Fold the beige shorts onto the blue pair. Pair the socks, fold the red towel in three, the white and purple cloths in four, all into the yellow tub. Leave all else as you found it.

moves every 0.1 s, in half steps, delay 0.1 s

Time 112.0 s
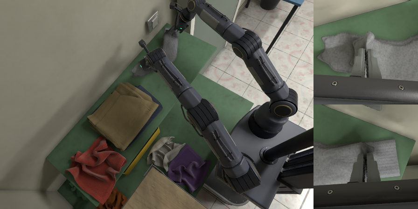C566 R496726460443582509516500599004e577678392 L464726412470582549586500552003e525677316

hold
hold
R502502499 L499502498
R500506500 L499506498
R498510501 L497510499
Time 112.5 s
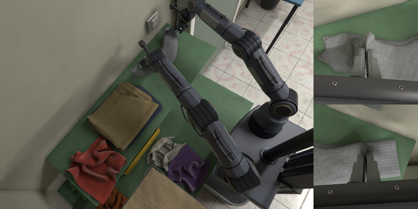C566 R496727460443582509516500599004e577679392 L464727411470582549586500552003e525678316

R496512501 L496514499
R496514501e486516502 L496514501
R499514503 L496514501
R499514503 L496514499
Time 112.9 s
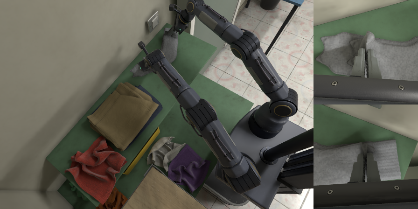C566 R495730461443582509516500599004e575680392 L463730412470582549586500552003e524679317

R498512501 L496514499
R498510501 L497512499
R498508501 L497508499
hold
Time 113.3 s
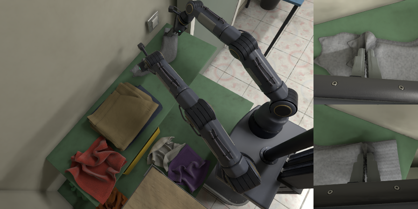C566 R494733462443582509516500599004e574682393 L462733413470582549586500552003e523681318

hold
hold
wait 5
R502498499500500500510 L501498496500500500510
R503498501500500500517 L498498494500500500518
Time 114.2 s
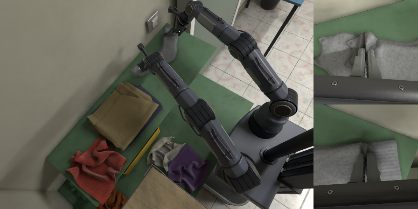C566 R494733462443582509516500599004e574683393 L462733413470582549586500552003e523681318

R503498503 L496498493
R504498505500500500521 L493498492500500500526
R502498508 L493498492
R502500508502500499509 L493500492500500500517
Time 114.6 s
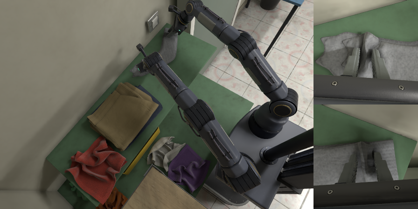C566 R494733463443582508515501599030e574684394 L461733412470582549586500552021e522681318

R504498507 L494500494
R504498505500500500508 L493498492500500500509
R504498505 L493498492
R502498508501500502509 L493498492500500500508
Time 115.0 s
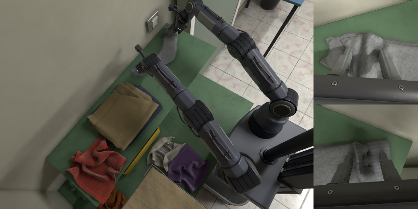C566 R495734466444582509515500599047e574686396 L458734411470582549586500552047e521682317

R502498508 L493498492
R502498506 L493498492
R503498503 L496498493
R503498501 L498498494
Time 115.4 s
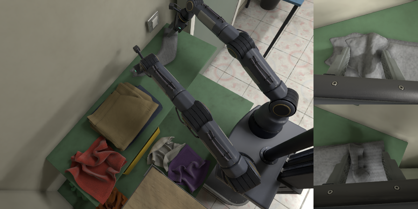C566 R495733468443582509515500599056e574687398 L457734410470582549586500552055e520682317

R502498499
L501498497
hold
hold
hold
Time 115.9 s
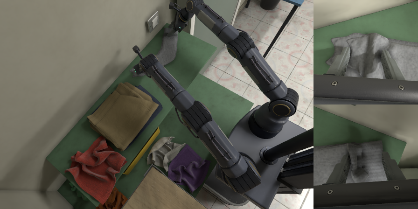C566 R495733468443582509515500599056e574688399 L456733409470582549586500552055e520682317

hold
hold
R503498495
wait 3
R503488497 L501488496
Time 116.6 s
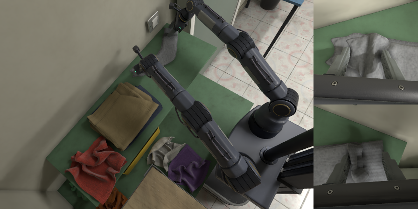C566 R495733468443582509515500599056e575688399 L456733409470582549586500552055e520682317

R505478496 L503474495503498501504
R506466494 L507460496503496501500
R510460492 L509456495503496501505
R512460492501500502500 L508462493503494503500
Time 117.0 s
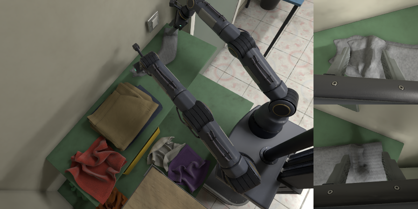C566 R496728468443582509515500599056e575687399 L457728409469581549585500553055e521681316

R515462489501500504500 L511472494505492503500
R525466481501498504500 L517482501503492503500
R538466475501496504500 L520490504503490503500
R556468467499492504500 L532494513503488503500
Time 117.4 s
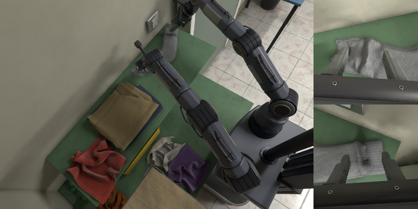C566 R500721465441580509515500599056e578681396 L460722409464579549581500558060e525677315

R570470458500490506500 L538494519505486503500
R583472450500488506500e566428457 L544494526503486503500
R589474444502486506500e572436457 L545496527503484503500
R591476439500484506500 L545498529503484503500
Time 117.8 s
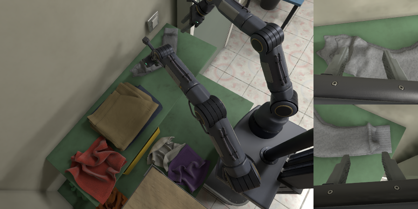C566 R515715456437577504507500600056e591665388 L468721414458577548575500566060e532674318

R591478439499484504500 L545496529503486503500
R585478439499484504500 L542496526503488501500
R578482441499484504504 L533498519503490501500
R571484441499484503500 L528502516503490501500
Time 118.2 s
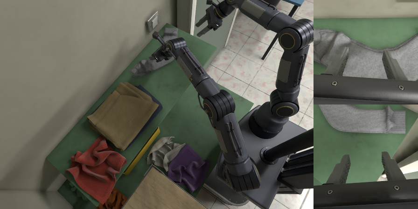C566 R534710444433574497495500600056e611654380 L477721421452576544568500574060e540676324

R567484440499486503515 L526502515501492502500
R560484440499486503500 L523506513501494502500
R559486436499484503529 L523508512503494501500
R559486435501484502500 L520512510502492499500
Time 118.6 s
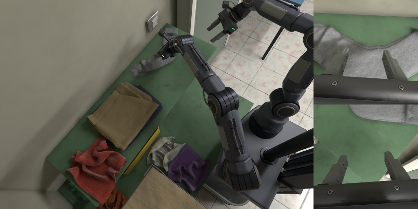C566 R548707432432572489484500599073e630651375 L482722425448575542563500577060e545678328

R554486434501484502522 L520514510500494500500
R552488433499484503500 L518516509501494502500
R550492433498484501512 L515516508
R540494443498488501500 L512514505500498500500
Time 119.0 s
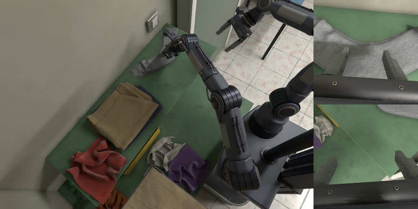C566 R560705418432571481473500596109e649652370 L486726428446574540559500580060e548681332

R526494458500492500500e545516496 L507508502500498500500
R513496477500494500500e523510501 L504504499
L501500497
hold
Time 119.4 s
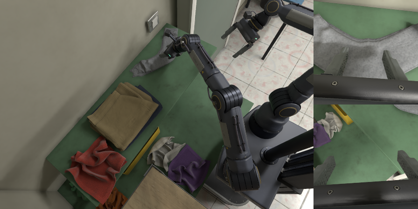C566 R565705411433571477468500595110e659656369 L488728429446574539559500581060e549682333

R499498496
R501498496
hold
hold
L501498496
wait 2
L501502496
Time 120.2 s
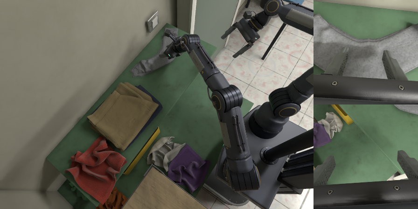C566 R565705411433571477467500595110e659656369 L487728429446574539559500581060e549682333

L503508495
L503514495
L503516495
L501516496
